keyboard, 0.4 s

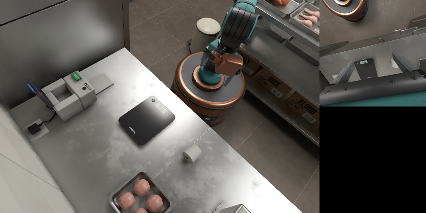R 275 627 535, 0 100 0, 68 0 -73, 110. Camera 906, 9 86 51, 99 -10 0

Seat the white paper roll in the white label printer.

> a4 f1 s16 k1 q2
